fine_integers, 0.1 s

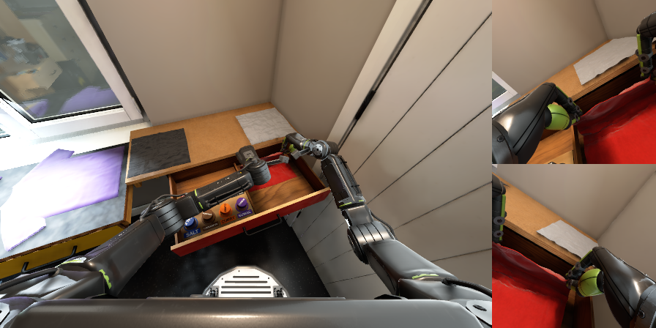R 644 -179 104, 29 25 -92, 87 33 36, 0, tips 15 37 125, 24 46 124, 9 51 126, -10 43 56, -22 42 50. L 577 -18 105, 38 0 -92, -87 -33 -36, 0, tips 13 -43 124, 23 -47 125, 6 -50 126, -10 -43 56, -22 -42 51. Base. Head 0 50. Camera 101 -1 653, 64 0 -77, 0 -100 0
64441,-17889,10394,16622,24783,5698,0,1513,3715,12516,2450,4609,12425,867,5115,12618,-988,4293,5583,-2190,4176,5048,57684,-1808,10549,-23488,16585,-4683,0,1333,-4316,12436,2331,-4665,12451,624,-5022,12600,-1029,-4317,5596,-2192,-4156,5097,0,0,0,7,8732

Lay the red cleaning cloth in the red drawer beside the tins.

62577,-18593,9856,16720,24899,5471,0,1689,6157,11520,2060,3759,12015,551,3871,11948,-999,4316,5573,-2154,4178,5042,55815,-2413,9937,-23654,16675,-4555,0,1701,-6427,11477,2058,-3778,12023,548,-3909,11946,-1043,-4346,5579,-2125,-4078,5128,-15,12,-4,36,8722
